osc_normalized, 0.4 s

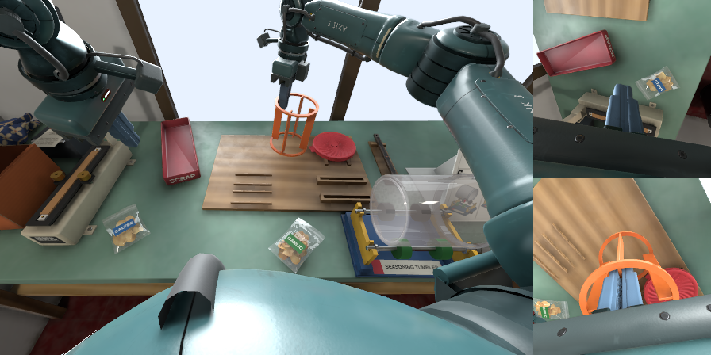R 615 -204 182, 3 9 -100, 76 -64 -4, 3. L 444 129 256, 34 0 -94, -85 43 -30, 0. Base. Head -15 48. Camera 106 -20 479, 65 -17 -74, -26 -97 0

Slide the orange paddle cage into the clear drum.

[-0.323, -0.154, 0.336, 0.294, -0.079, -0.003, 1.00, 0.000, 0.000, 0.000, 0.000, 0.000, 0.000, 1.00, 0.000, 0.000, 0.000, 0.000, 0.000]
